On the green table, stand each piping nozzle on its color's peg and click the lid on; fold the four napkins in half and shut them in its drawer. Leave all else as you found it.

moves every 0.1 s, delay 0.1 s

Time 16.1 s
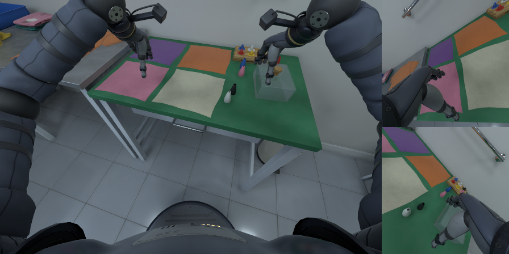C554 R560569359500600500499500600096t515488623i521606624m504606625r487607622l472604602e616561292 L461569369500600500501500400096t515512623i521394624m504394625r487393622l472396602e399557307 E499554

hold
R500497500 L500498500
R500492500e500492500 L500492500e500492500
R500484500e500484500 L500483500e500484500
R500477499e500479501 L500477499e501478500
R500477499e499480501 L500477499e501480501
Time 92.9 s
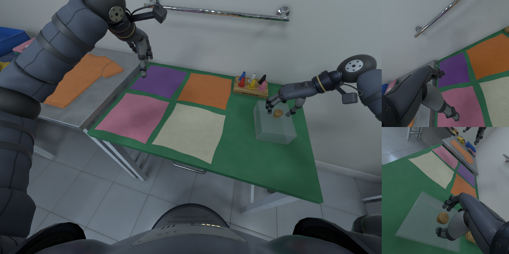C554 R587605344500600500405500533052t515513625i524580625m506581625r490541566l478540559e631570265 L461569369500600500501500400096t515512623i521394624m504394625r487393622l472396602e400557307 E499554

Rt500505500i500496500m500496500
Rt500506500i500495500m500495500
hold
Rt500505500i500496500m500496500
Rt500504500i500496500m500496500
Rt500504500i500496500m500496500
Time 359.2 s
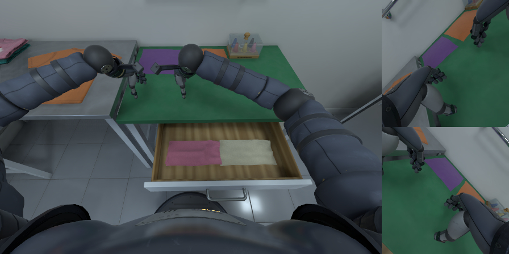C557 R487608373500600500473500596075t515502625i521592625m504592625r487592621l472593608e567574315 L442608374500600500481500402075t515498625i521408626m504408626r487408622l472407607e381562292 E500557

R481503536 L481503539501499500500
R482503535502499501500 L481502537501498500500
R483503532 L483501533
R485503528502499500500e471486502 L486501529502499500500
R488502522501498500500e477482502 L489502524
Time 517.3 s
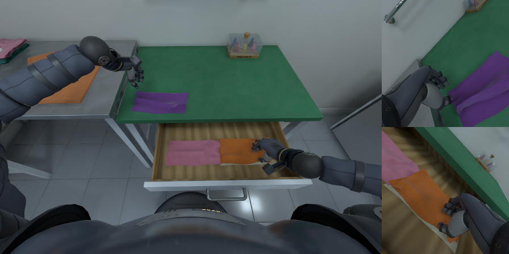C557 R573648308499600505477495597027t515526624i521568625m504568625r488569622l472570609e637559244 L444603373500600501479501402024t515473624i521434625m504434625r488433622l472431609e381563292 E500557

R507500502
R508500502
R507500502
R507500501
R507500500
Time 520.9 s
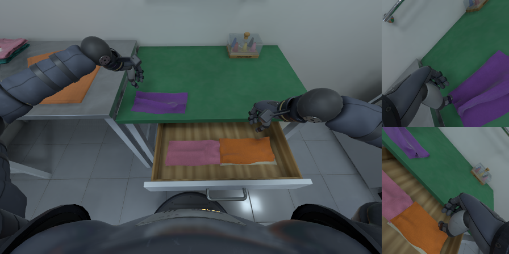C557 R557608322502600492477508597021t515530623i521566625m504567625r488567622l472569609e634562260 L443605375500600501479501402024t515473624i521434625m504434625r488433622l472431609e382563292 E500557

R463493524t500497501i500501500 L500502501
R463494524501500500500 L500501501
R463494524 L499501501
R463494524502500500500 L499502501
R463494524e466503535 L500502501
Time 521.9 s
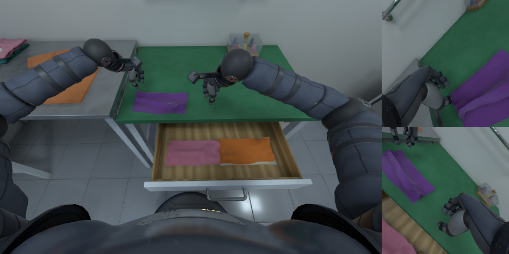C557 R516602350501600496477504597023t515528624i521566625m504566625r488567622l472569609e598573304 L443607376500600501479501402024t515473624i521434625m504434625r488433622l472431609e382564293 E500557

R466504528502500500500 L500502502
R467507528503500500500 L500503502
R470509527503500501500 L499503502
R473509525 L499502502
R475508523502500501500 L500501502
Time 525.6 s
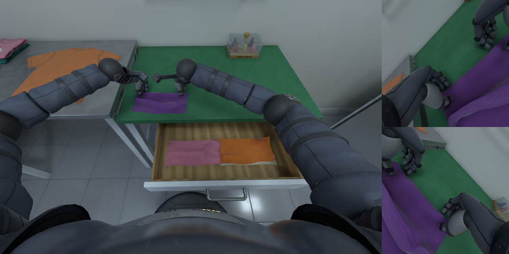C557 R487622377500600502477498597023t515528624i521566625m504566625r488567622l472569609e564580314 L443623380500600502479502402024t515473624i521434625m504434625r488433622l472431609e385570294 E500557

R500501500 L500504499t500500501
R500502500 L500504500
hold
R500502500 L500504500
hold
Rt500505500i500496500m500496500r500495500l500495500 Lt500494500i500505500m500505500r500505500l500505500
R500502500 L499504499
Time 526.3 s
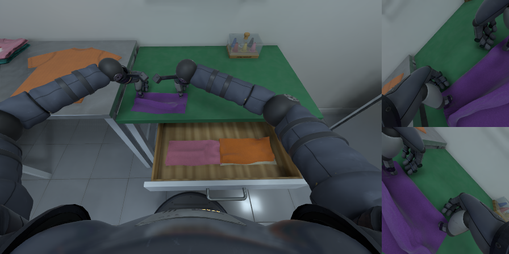C557 R487623377500600502477498597023t515528624i521566625m504566625r488566622l472569609e564580314 L443623380500600502479501402023t514472625i521434625m504434625r488433622l472431609e385570294 E500557

R500502499i500496500m500496500r500495500l500495500 Li500505500m500505500r500506500l500505500
Rt500505500i500496500m500496500r500495500l500494500 L499504499t501493499i500505500m500505500r500506500l500505500
R500503500t500505500i500496500m500496500r500495500l500494500 L499504499t501495499i500505500m500505500r500506500l500505500
R501502500t500506500i500495500m500496500r500495500l501494500 L499504499t501498500i500505500m500505500r500506500l500505500
R501502499t501507499i500495500m500496500r500495500l501494500 L500503499i500506500m500506500r500506500l501505500
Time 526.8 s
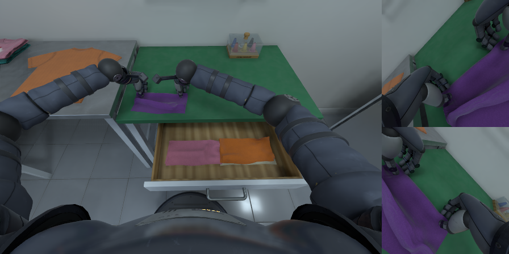C557 R487622377500600502477498597010t515534625i521560626m504558625r488557622l472559609e564580314 L443623379500600502479501402009t515467625i521443626m504442626r488443622l472441609e385570294 E500557

Rt500506500i500494500m500496501r500495500l500494500 L500503499i500506500m500506500r500506500l501505500
R501502499t500506499i500493499m500495500r500495500l500494500 Li500506499m500507499r500506500l500505500
Rt500506500i500492499m500495500r500495500l500494500 L499503498i500507498m500507499r500506500l500505500
Rt500507500i500491499m500494500r500495500 L499503499500500500500m500507499l500505500
Rt500502499i500497498m500494499r500496500 L499503499t502482494i499507497m500505497l500504500
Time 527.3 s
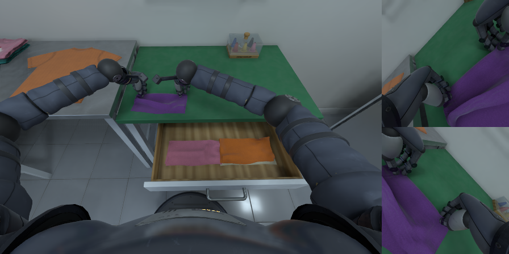C557 R487622376499600502477498597000t515540626i522556627m504553626r488549622l472550610e565580314 L443622379500600502479502402002t515468625i521452624m504449627r488452622l472448609e384570293 E500557

Rt500504499i499495499m500498499 Lt503466486i498513494m501509494
Rt502521492i498485495m501493496 Lt505458477i497519490m501512492
Rt504536483i497477491m501490494 Lt504465480m501511494
Rt506544474i497473486m501486492
Lt504467480
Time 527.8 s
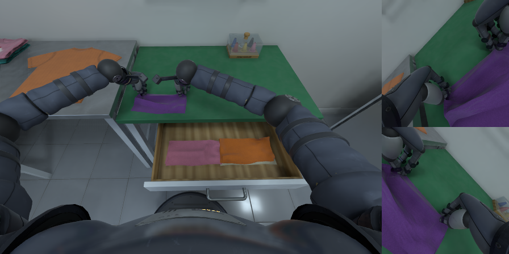C557 R487622376499600502477498597000t516543625i523553627m504553626r488547622l472549609e565580314 L443622379501600502479502402000t516457623i522452625m508449625r488453622l472451609e384570293 E500557

Rt504541475i495474487 Lt504466480
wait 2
Li496521489
hold
R501500501 L499501500
R501498501 L498499500
R501496500 L499497499499500500500i496522488m497513493
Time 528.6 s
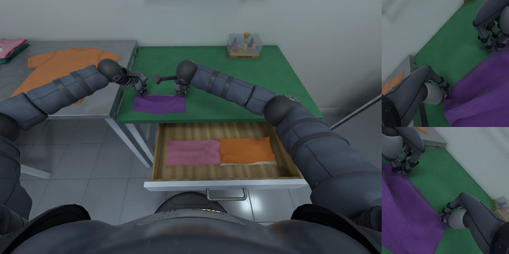C557 R487622376500600501477498597000t518543625i523554627m509553626r488547622l472549609e565580314 L443622378501600502479502402000t516457623i522451625m508449625r488453622l472451609e384570293 E500557

R501494500 L499494499
R501493500499500500500 L499493499t505466480
R501493500 L499493499
R501494500 L499494500499500501500m500513493
R501495500 L500494500
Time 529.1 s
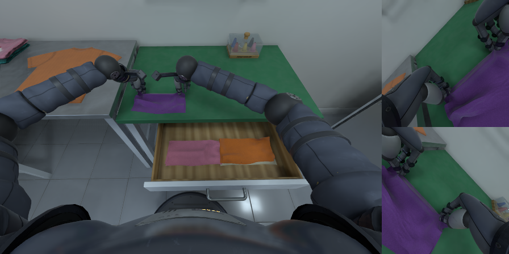C557 R487619376499600501477499597000t518543625i523554627m509553626r488547622l472549609e565579314 L443619378501600501479501402000t515456622i522451625m505449626r488453622l472451609e384569293 E500557

R501496500 L500495499
R501496499499500499500 L500496499
hold
hold
hold
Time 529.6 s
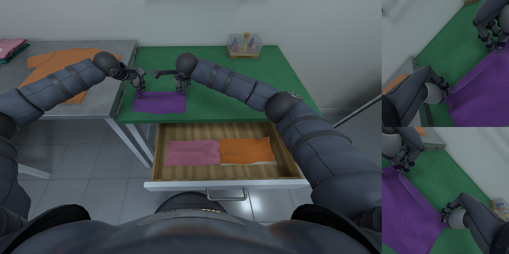C557 R487617376500600500477500597000t518543625i523554627m509553626r488547622l472549609e565578314 L443617378500600500479500402000t514455622i522451625m502451625r488453622l472451609e384568293 E500557

hold
R500500500
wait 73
R500497499 L500498499
R501495498 L500495498499500500500
R501493498499500500500 L500492497
R501491497 L501491497499500500500
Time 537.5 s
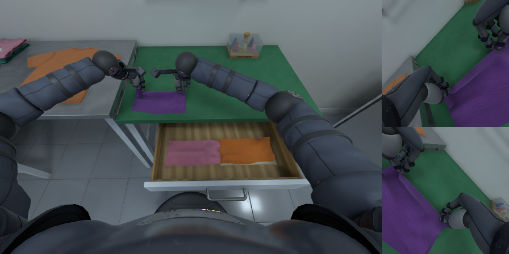C557 R487616375500600499477501597000t518543625i523554627m509553626r488547622l472549609e565577315 L443615377500600499479499402000t514454622i522451625m502451625r488453622l472451609e383567293 E500557

R501489496499500500500 L501489497499500501500
R501488496498500499500 L501487496498500501500
R501486495498500499500 L501485494
R501483494498500500500 L502484493498500500500
R502481493497500500500 L503482493497500501500
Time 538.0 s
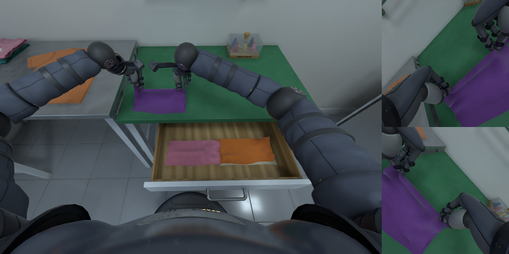C557 R488609373501600497477504597000t518543625i523554627m509553626r488547622l472549609e565575315 L443609374499600497479497402000t514454622i522451625m502451625r488453622l472451609e383565293 E500557

R503481492497500499500 L504480492497500501500
R505481490497500499500 L506479489497500501500
R507479488497500499500e507488502 L507479487497500501500
R509480486497500499500e508488502 L510481486497500500500
R511482486497500499500e509491501 L512483485496500500500e502489504
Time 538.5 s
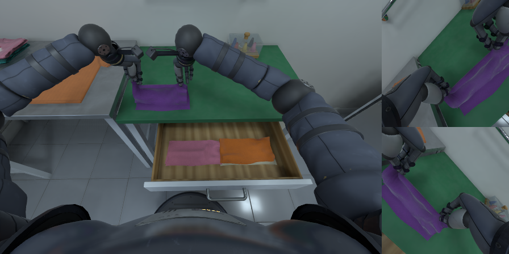C557 R490598367502600491477509597000t518543625i522554627m509553626r488547622l472549609e567570317 L447598369498600491479491403000t514454622i522451625m502451625r488453622l472451609e383561295 E500557

R513484486496500499500 L513485484496500501500
R514486485496500499500 L514486484497500501500
R514488484497500499500 L515487483497500501500
R515489483497500499500 L515488482497500501500
R515490483497500499500 L515490481497500501500
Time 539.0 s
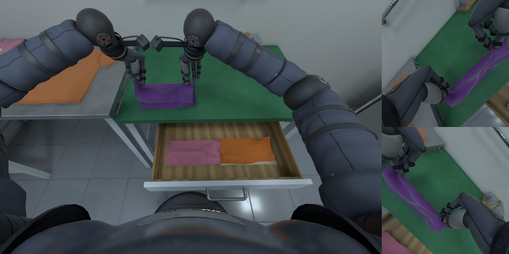C557 R499590357504599485478515596000t518544625i522555627m509553626r488547622l472549609e574566316 L455590358497599485480485403000t514454622i522451625m502451625r488453622l472451609e385555298 E500557

R515492482497500499500 L515493480497500500500
R515495481 L515495480498500500500
R515498481498500500500 L515497481498501500500
R514499483498500500500 L514499482498501501500
R512500484498500499500e515493496 L513500483498500501500
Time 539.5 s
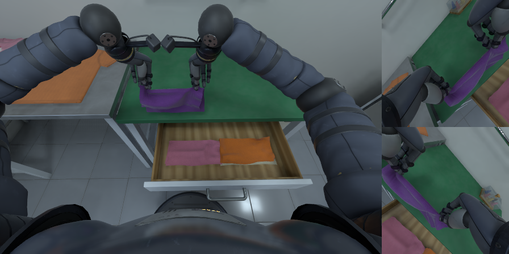C557 R506587348504598482478519596000t518544625i522555627m509553626r488547622l472549609e581566314 L462587348496598482479481404000t514454622i522451625m502451625r488453622l472451609e387554299 E500557

R511500485498500499500e517488496 L511501484
R510500486e514491496 L510501485498500500500
R508501488498500500500e512495496 L508501487
R507501490e509493497 L507500490
R507500492e508493497 L506500491499500500500
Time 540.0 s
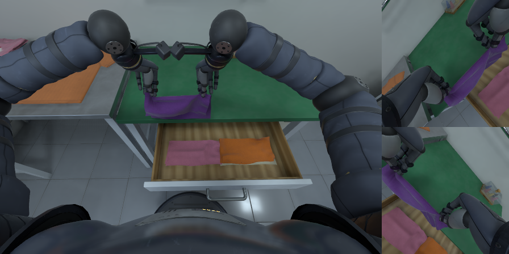C557 R512588340505598479478521595000t518544625i522555627m509553626r488547622l472549609e590562311 L468588340495598479479479404000t514454622i522451625m502451625r488453622l472451609e390554302 E500557

R505499493e509493497 L505500492
R504500494499500499500 L504500495
R503500496 L503501496
hold
hold
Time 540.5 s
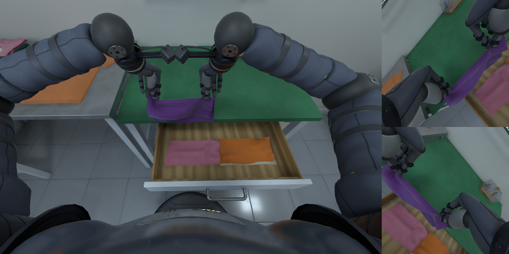C557 R513588337505597478478522595000t518544625i522555627m509553626r488547622l472549609e592560310 L470588337495598478479478405000t514454622i522451625m502451625r488453622l472451609e391554302 E500557

hold
hold
hold
hold
hold
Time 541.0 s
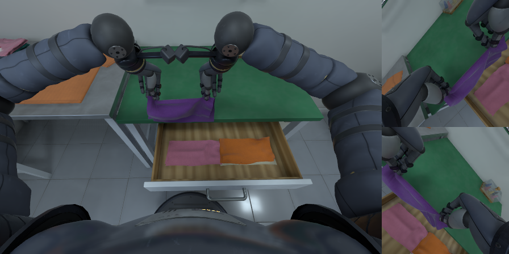C557 R513588337505597478478522595000t518544625i522555627m509553626r488547622l472549609e592560310 L470588337495598478479478405000t514454622i522451625m502451625r488453622l472451609e391554302 E500557

hold
hold
hold
hold
hold
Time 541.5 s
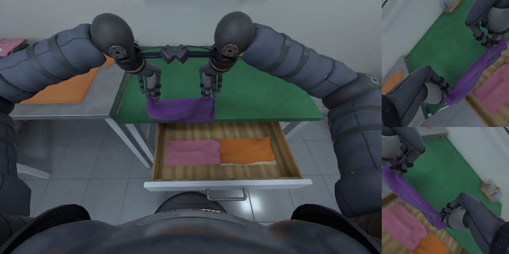C557 R513588337505597478478522595000t518544625i522555627m509553626r488547622l472549609e592560310 L470588337496598478480478405000t514454622i522451625m502451625r488453622l472451609e391554302 E500557

hold
R501501498 L501500498
R502502495 L502501495
R503502493 L502502493499500500500
R503502491499500500500 L502502491
R503503490 L503503489
R504504488 L504504488499500501500
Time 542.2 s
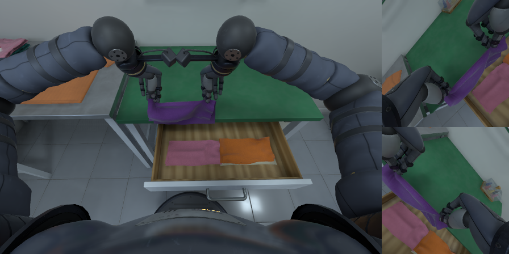C557 R515589334505597477478523595000t518544625i522555627m509553626r488547622l472549609e594561309 L471589333496597478479477405000t514454622i522451625m502451625r488453622l472451609e391555302 E500557

R505504486499500500500 L505504486
R505504484e509496496 L506504484
R506505482499500499500e510490496 L506505482499500500500
R506506480e510493495 L506506480498500500500e501499502
R507506479498500500500 L507507479
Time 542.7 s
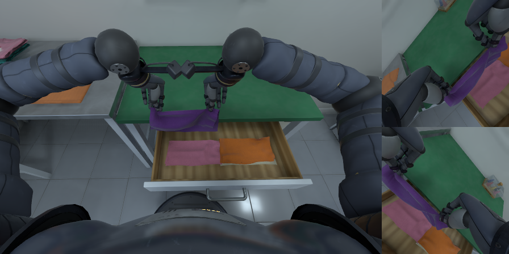C557 R517591326506597476478524595000t518544625i522555627m509553626r488547622l472549609e597560307 L473591326495597476480476405000t514454622i522451625m502451625r488453622l472451609e392555303 E500557

R507507478 L507506478499500500500
R508507479498500500500 L507507478498500501500
R507508479498499499500 L507508479
R506511480498500499500 L506511480498500500500
R505514482 L505514482
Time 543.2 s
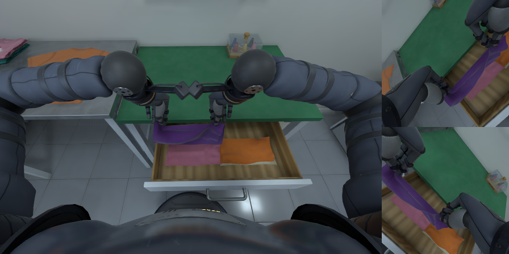C557 R521596313506596474478527594000t518544625i522555627m509553626r488547622l472549609e603562304 L477596313494596474480473406000t514454622i522451625m502451625r488453622l472451609e395558306 E500557

R503516484499500500500 L504517484499501500500
R503518487498500500500 L503518486498501501500
R503518488498500499500 L502518489
R502517490 L502517490499500500500
R501516491499500499500 L501515491499500500500
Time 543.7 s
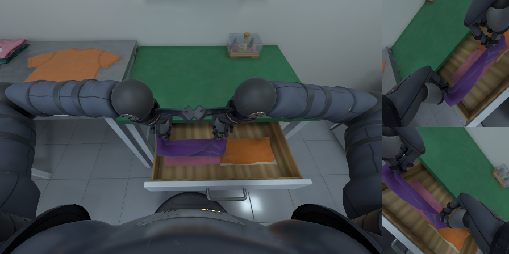C557 R523604306506596471479530593000t518544625i522555627m509553626r488547622l472549609e604567301 L479604305493595471480470407000t514454622i522451625m502451625r488453622l472451609e397562306 E500557

R501514493 L501514493
R501514495 L501514495
R501514496 L500514496
R501514497501500501500 L500514497501500500500
R500513498 L500514498502500500500
